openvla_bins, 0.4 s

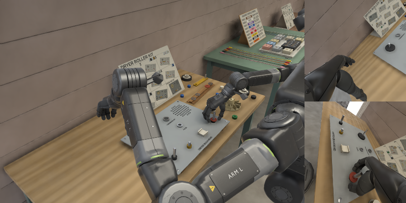R 311 87 1250, 0 85 52, -98 10 -16, 42, tips 15 18 124, 24 75 125, 6 75 125, -10 41 58, -22 41 52. L -103 70 784, 1 85 53, 58 42 -69, 96, tips 15 12 123, 21 -106 124, 4 -106 125, -13 -107 122, -28 -104 102. Base. Camera 774, -1 -85 -52

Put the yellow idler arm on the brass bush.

128 120 123 128 141 136 115 128 128 128 128 128 128 128 128 128 128 127 130 128 127 131 128 128 128 128 128 128 255 128 128 128 128 128 128 128 128 128 128 128 128 128 128 128 128 128 128
